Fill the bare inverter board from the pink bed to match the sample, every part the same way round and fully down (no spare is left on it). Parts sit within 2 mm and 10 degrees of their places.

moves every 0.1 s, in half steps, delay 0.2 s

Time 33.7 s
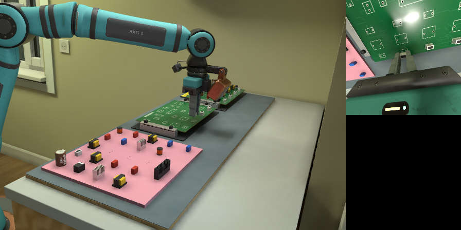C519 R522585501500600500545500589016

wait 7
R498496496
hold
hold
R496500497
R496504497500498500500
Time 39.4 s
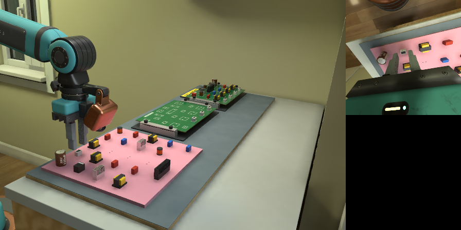C519 R444588437500600500545500589027

hold
hold
R499498503
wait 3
R498504501
R498512501
R498520501
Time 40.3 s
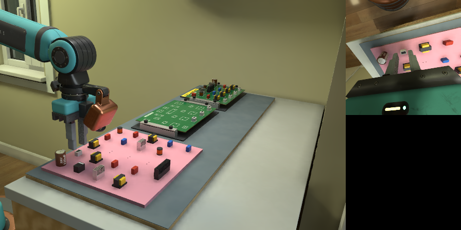C519 R444588437500600500545500589027

R498524501
R498522501
R498518501
R498512501
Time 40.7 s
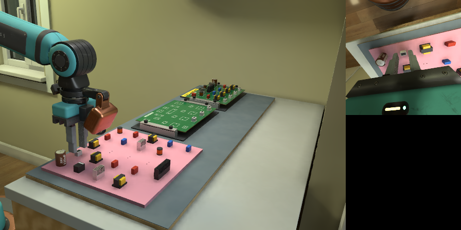C519 R444590437500600500545500589027

hold
hold
hold
hold
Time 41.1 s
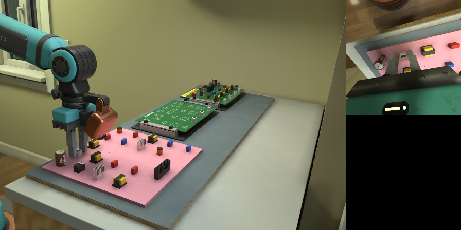C519 R444593437500600500545500589027

R498498501500500500473
hold
hold
hold
R498492501
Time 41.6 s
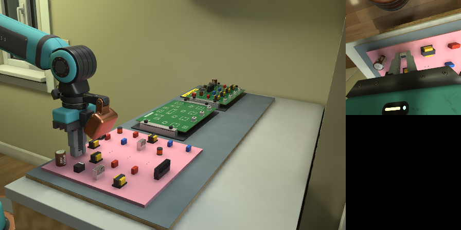C519 R444593437500600500545500589016

R498484501
R502466504
R505446506
R522438518
R544446534
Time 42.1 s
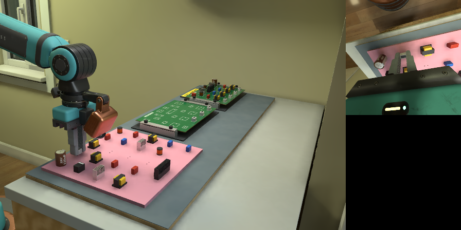C519 R444591437500600500545500589016

R573462550
R594480566
R611492576
R619496583
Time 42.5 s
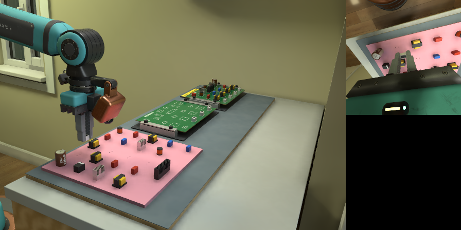C519 R449583441500600500545500589016

R620498587
R621498587
R620498587
R622498586
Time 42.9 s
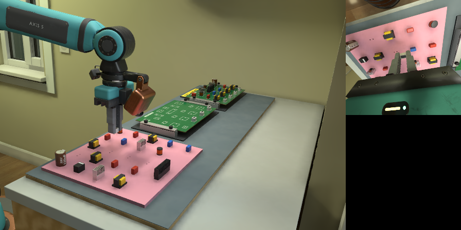C519 R467582453499600499545501589016

R622498586
R622498586
R621498584
R619500583
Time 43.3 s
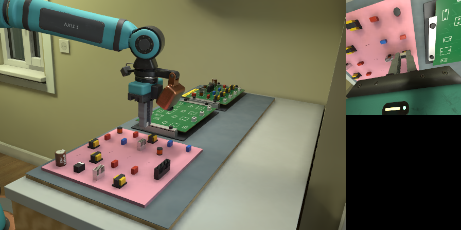C519 R487582466499600499545501589016

R608504575
R588510563
R563514544
R535514525
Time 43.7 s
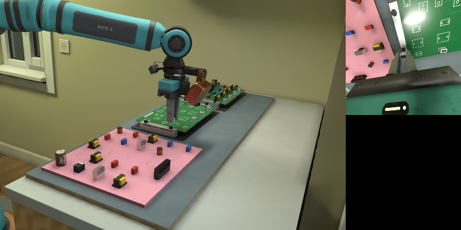C519 R506582479499600499545501589016

hold
R504504503
hold
hold
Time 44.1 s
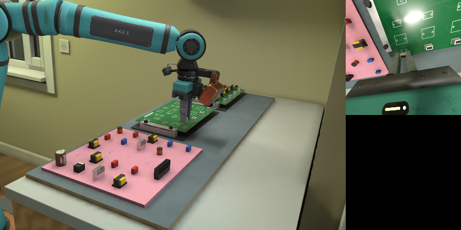C519 R514585485500600500545500589016

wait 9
R496496497
hold
hold
R497500499
R497504499
